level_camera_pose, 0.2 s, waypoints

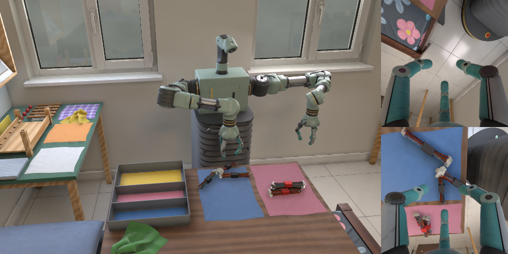R 166 834 1315, 0 100 0, 52 0 85, 67, tips 0 -44 147, 35 20 147, -35 20 147. L 618 883 1512, 0 100 0, -92 0 39, 55, tips 0 35 147, 31 -18 146, -31 -18 147. Base. Camera 973, -1 47 88, 100 2 0
R542708579500600500552500585067t500500500i500500500m500500500 L654721628500600500408500539055t500500500i500500500m500500500 B500500500

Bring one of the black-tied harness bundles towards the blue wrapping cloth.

R541711581500600500530500595046t500505499i492495498m508495498 L655721628500600500408500539056m500499500 B500500501
